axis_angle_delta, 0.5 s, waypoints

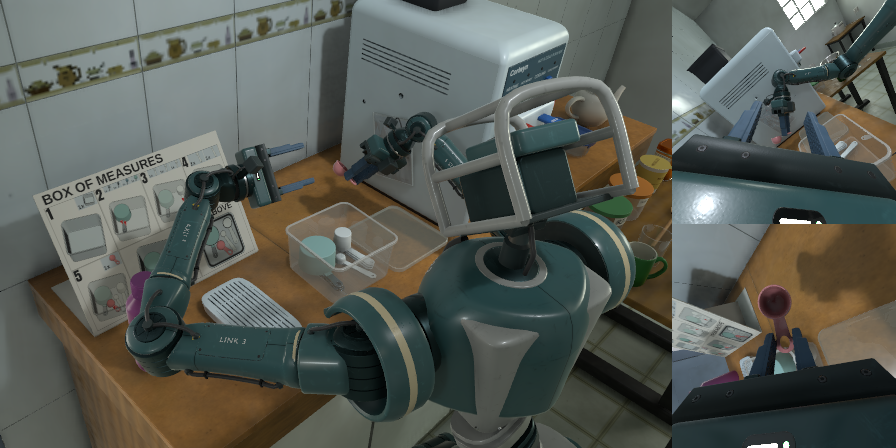R 633 -149 160, 43 52 -73, 0 -81 -58, 24. L 506 71 321, 2 -100 0, -61 -2 -79, 60. Base. Camera -400 607 956, 66 -46 -59, -53 -85 6

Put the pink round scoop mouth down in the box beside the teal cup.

right position: -10.0 8.1 9.2; rotation: 0.97 0.25 0.05 33.2; gripper: 1.1
left position: 0.0 0.0 0.0
base: 0.0 0.0 0.0
